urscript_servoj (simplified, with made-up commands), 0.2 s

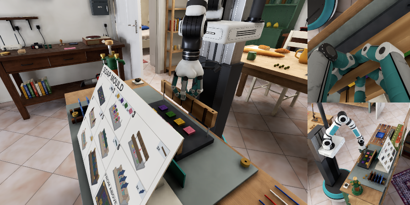R joints -38 35 125 4 17 34, 393 266 137, 3 5 -100, 100 -1 3, 18, tips 0 -11 139, 11 -11 140, 8 18 142, -10 17 143, -10 -11 140. Torso joints 781. Base. Camera 782 674 441, -43 -74 -52, -86 50 0
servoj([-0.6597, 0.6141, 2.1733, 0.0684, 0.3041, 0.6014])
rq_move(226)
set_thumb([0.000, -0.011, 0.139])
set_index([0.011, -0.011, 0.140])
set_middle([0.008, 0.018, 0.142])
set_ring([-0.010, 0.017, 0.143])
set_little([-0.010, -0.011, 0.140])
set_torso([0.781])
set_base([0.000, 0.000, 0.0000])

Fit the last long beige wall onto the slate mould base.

servoj([-0.6579, 0.6237, 2.1682, 0.0700, 0.3024, 0.5979])
rq_move(249)
set_thumb([0.000, 0.001, 0.130])
set_index([-0.005, 0.018, 0.120])
set_middle([0.003, -0.020, 0.115])
set_ring([-0.001, -0.019, 0.113])
set_little([0.013, 0.006, 0.118])
set_base([0.000, 0.000, -0.0001])
